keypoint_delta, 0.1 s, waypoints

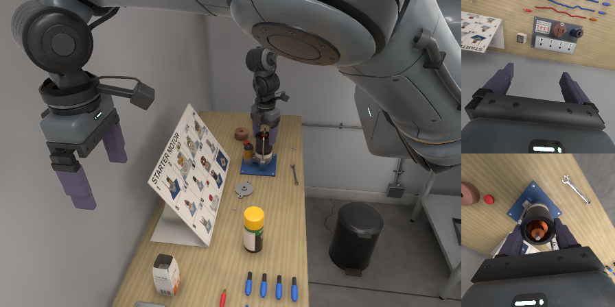R 103 668 977, 1 100 0, 72 0 -69, 62. L -203 318 371, 0 100 0, -17 0 -99, 94. Base. Camera 797, -2 60 80, 100 3 0

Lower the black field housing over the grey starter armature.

R501508501504500492491501507 L500500500 B500500500
